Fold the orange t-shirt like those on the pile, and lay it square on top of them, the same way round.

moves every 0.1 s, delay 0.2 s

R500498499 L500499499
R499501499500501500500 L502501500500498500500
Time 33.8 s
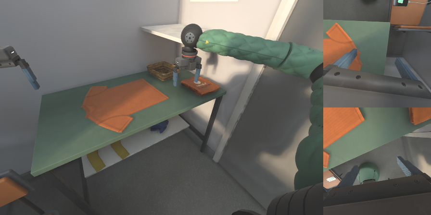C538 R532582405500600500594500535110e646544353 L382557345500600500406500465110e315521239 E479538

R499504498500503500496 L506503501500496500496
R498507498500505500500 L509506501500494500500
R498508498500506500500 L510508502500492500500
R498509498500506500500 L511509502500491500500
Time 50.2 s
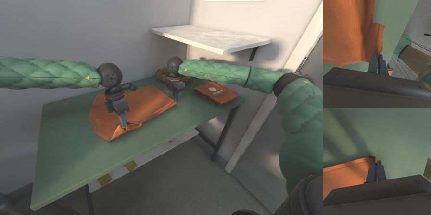C538 R522619418508599490558487420005e631564364 L460604354511598485558482421005e347524300 E479538

R496494504497500498500 L488486514496500497500e500503501
R496494504498500498500 L488487515496500497500
R495494504498500498500 L488488516496500497500
R496495504497500498500 L487491516496500497500
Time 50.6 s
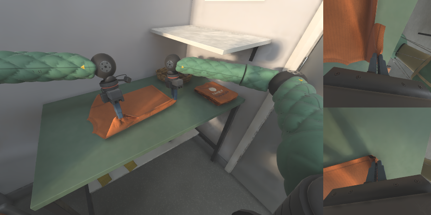C538 R521617420511598486558482420005e627563367 L455598360515597479557474422005e346525298 E479538

R496496505497500498500 L486492516496500497500
R495496505498500498500 L486493517497500497500
R495496505498500498500 L486495518496500497500
R495496505498500498500 L486497518496500497500
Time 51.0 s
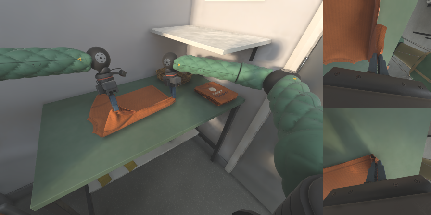C538 R519615422514597481557477421005e623563369 L450594368520594473555466424005e345527298 E479538

R495497505497500498500 L486499517496500497500
R495498505497500498500e482499509 L486501517496500497500e507510510
R496499504498500498500e484496508 L488502515496500498500
R498499502499500498500e486497507 L492501509498500499500
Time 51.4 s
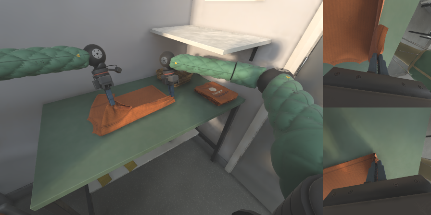C538 R517615425516596477556472422005e618563372 L444594376524591467554459426005e346530300 E479538

hold
hold
hold
L500499499
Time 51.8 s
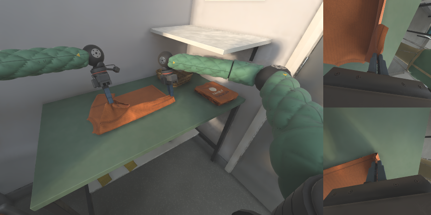C539 R517615426518595476556470423004e615560373 L441595379526590464553456427005e347532301 E479538

hold
hold
hold
hold
hold
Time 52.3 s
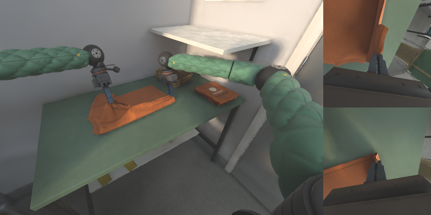C538 R517615426518595476556470423004e615560373 L441595380525590464553456427005e347532301 E479538

hold
R498499501499500499500e489500505 L494502506498500498500
R496500503498500499500e485496507 L489505513497500497500
R495501505497500498500e481494509 L487509516496500497500
R496501505497500498500e482495508 L487510515496500497500
R496501504498500498500e482495508 L489510513496500497500
